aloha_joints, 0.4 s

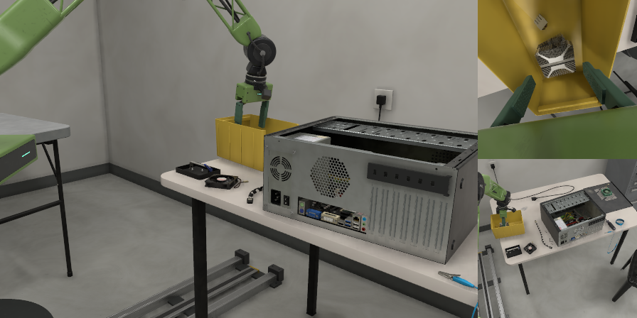R joints -16 43 97 14 43 60, 837 270 105, -10 14 -98, -81 -59 0, 90. Torso joints 560. Base. Camera 738 -1121 383, 4 96 -27, 100 -5 0
[-0.287, 0.757, 1.699, 0.242, 0.756, 1.042, 0.86, 0.560, 0.000, 0.000, 0.000]

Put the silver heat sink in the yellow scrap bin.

[-0.286, 0.691, 1.660, 0.219, 0.861, 1.074, 0.86, 0.560, 0.000, 0.000, 0.000]
